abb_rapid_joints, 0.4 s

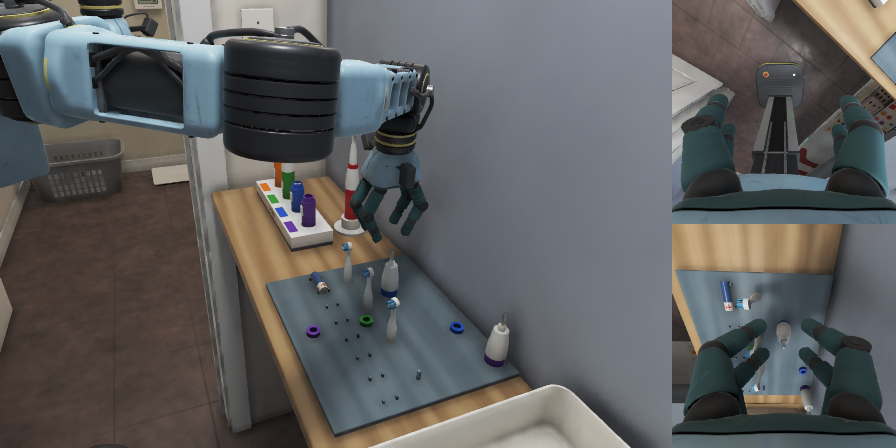R joints 95 84 -105 98 91 -78 45, 435 -457 123, 4 5 -100, 85 -53 1, 35, tips 19 -25 131, 19 25 131, -19 25 131, -19 -25 131. L joints 101 11 -79 116 -74 97 16, 283 -35 278, 0 0 -100, 0 -100 0, 112, tips 19 66 131, 19 -66 131, -19 -66 131, -19 66 131. Torso joints 768. Base. Camera -175 -763 494, 73 48 -48, 56 -83 2
T_ROB_R: MoveAbsJ [95.3,84.5,-104.6,97.7,91.2,-77.6,45.1], vmax, fine, tool0;
T_ROB_R: g_MoveTo 34.7;
T_ROB_R: Set_thumb [18.6,-25.4,130.9];
T_ROB_R: Set_index [18.6,25.5,131.3];
T_ROB_R: Set_middle [-18.6,25.3,131.1];
T_ROB_R: Set_ring [-18.6,-25.3,130.9];
T_ROB_L: MoveAbsJ [101.2,11.5,-79.1,115.5,-74.3,96.9,16.1], vmax, fine, tool0;
T_ROB_L: g_MoveTo 111.7;
T_ROB_L: Set_thumb [18.6,66.1,131.0];
T_ROB_L: Set_index [18.6,-66.1,131.0];
T_ROB_L: Set_middle [-18.6,-66.1,131.0];
T_ROB_L: Set_ring [-18.6,66.1,131.0];
Set_torso [768.0];
Set_base [0.0,0.0,0.0];

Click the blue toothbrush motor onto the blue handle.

T_ROB_R: MoveAbsJ [96.0,82.4,-106.9,96.5,89.5,-79.1,45.6], vmax, fine, tool0;
T_ROB_R: Set_thumb [18.6,-25.6,131.2];
T_ROB_R: Set_index [18.6,26.0,131.4];
T_ROB_R: Set_middle [-18.6,25.5,131.2];
T_ROB_R: Set_ring [-18.6,-25.5,131.2];
T_ROB_L: MoveAbsJ [101.3,11.5,-79.1,115.6,-74.3,96.9,16.1], vmax, fine, tool0;
Set_base [0.1,0.2,0.0];
